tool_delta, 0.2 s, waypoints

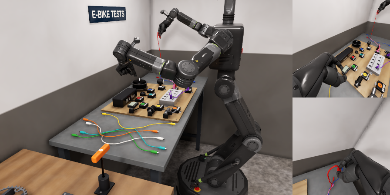R 117 182 2070, -32 94 -15, -41 0 91, 2, tips 15 34 124, 16 56 125, 7 45 62, -10 43 56, -22 42 51. L -80 308 1186, 45 82 35, 62 -1 -78, 10, tips 15 -29 125, 15 -64 126, 6 -44 74, -10 -40 66, -21 -39 60. Base. Camera 1421, -1 35 94, 100 2 0

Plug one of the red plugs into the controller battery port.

R497499473501502495498t503514496i503486495r500500500l500500500 L500500500500500500501t500500500i499500500m500500500l501500500 B500500500
